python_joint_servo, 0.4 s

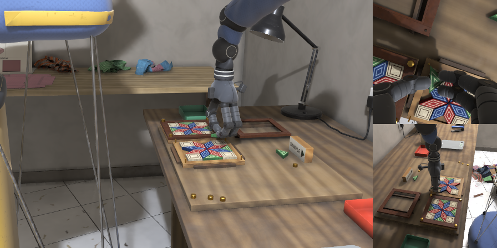R joints 79 6 -119 102 -63 -17 -92, 544 113 61, 0 0 -100, 13 -99 0, 12, tips 0 -19 158, 15 16 160, -15 16 160. Torso joints 880. Camera 3 -1044 497, 33 89 -30, 94 -34 3
arm.servo_j([1.384, 0.101, -2.070, 1.785, -1.101, -0.293, -1.606])
arm.gripper.move(0.012)
arm.move_thumb(0.000, -0.019, 0.158)
arm.move_index(0.015, 0.016, 0.160)
arm.move_middle(-0.015, 0.016, 0.160)
torso.move(0.880)

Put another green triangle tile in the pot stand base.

arm.servo_j([1.334, 0.083, -2.044, 1.847, -1.160, -0.359, -1.267])
arm.gripper.move(0.000)
arm.move_thumb(0.000, -0.014, 0.156)
arm.move_index(0.015, 0.012, 0.158)
arm.move_middle(-0.015, 0.012, 0.158)
